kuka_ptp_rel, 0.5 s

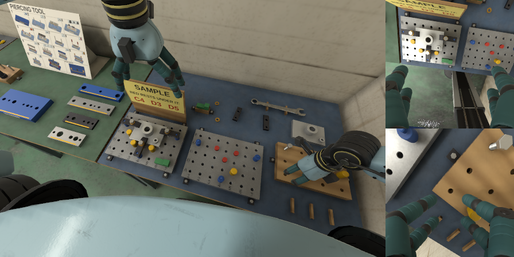R joints 28 93 -58 135 -112 67 -76, 298 -325 90, 1 -1 -100, 56 -83 1, 33, tips 19 -25 131, 19 25 131, -19 25 131, -19 -24 131. L joints 115 48 -87 119 116 -100 164, 362 142 376, 0 0 -100, 0 -100 0, 112, tips 19 66 131, 19 -66 131, -19 -66 131, -19 66 131. Torso joints 813. Base. Camera 118 9 635, 48 7 -87, 15 -99 0

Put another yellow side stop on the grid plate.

R: PTP_REL {A1 -2.21, A2 7.39, A3 -3.64, A4 -4.93, A5 4.66, A6 -9.95, A7 -3.33}
R: GRIP(33.0)
L: PTP_REL {A1 -0.04, A2 -0.02, A3 -0.03, A4 -0.10, A5 -0.05, A6 0.00, A7 -0.09}
